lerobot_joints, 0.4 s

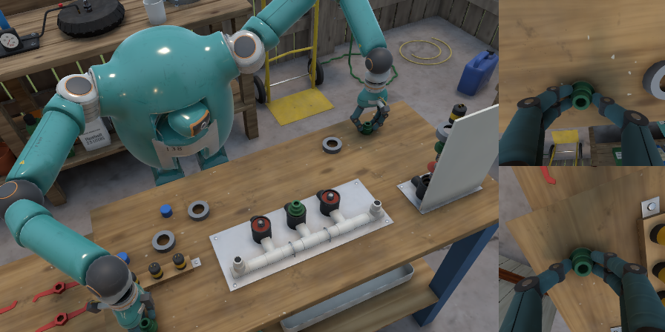R joints 92 54 -65 72 86 -90 -128, 604 -239 879, 0 0 -100, -97 26 0, 27, tips 0 -23 146, 12 21 147, -12 22 148. L joints 71 131 -86 118 -71 54 -98, 263 551 880, 0 -1 -100, -13 -99 1, 27, tips 0 23 146, 12 -21 147, -12 -21 148. Torso joints 433. Base. Camera 1011 -71 1725, -65 19 -73, 37 93 -9
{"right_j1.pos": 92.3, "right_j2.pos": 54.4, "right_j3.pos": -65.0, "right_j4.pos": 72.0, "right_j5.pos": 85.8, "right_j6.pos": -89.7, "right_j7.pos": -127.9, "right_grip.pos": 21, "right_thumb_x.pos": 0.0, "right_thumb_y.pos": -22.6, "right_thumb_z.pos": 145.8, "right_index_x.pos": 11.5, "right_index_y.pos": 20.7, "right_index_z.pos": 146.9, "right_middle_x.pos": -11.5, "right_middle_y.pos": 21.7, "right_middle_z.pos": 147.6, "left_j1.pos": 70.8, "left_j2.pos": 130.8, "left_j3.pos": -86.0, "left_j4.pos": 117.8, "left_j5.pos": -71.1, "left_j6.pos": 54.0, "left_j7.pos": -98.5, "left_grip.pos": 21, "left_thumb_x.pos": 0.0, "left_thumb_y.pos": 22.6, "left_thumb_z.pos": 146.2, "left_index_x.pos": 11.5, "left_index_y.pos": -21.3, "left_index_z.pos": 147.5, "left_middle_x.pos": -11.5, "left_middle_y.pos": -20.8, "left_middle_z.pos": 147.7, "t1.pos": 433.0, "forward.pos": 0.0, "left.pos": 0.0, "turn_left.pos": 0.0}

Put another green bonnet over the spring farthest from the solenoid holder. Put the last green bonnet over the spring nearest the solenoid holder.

{"right_j1.pos": 99.8, "right_j2.pos": 54.7, "right_j3.pos": -64.1, "right_j4.pos": 74.9, "right_j5.pos": 89.8, "right_j6.pos": -96.8, "right_j7.pos": -122.9, "right_grip.pos": 9, "right_thumb_x.pos": 0.0, "right_thumb_y.pos": -15.1, "right_thumb_z.pos": 142.8, "right_index_x.pos": 11.5, "right_index_y.pos": 16.9, "right_index_z.pos": 145.0, "right_middle_x.pos": -11.5, "right_middle_y.pos": 14.7, "right_middle_z.pos": 144.4, "left_j1.pos": 74.5, "left_j2.pos": 133.8, "left_j3.pos": -74.3, "left_j4.pos": 118.6, "left_j5.pos": -66.4, "left_j6.pos": 67.7, "left_j7.pos": -95.3, "left_grip.pos": 7, "left_thumb_x.pos": 0.0, "left_thumb_y.pos": 11.5, "left_thumb_z.pos": 141.7, "left_index_x.pos": 11.5, "left_index_y.pos": -12.6, "left_index_z.pos": 144.7, "left_middle_x.pos": -11.5, "left_middle_y.pos": -11.9, "left_middle_z.pos": 144.3, "t1.pos": 433.0, "forward.pos": 0.0, "left.pos": 0.1, "turn_left.pos": 0.0}
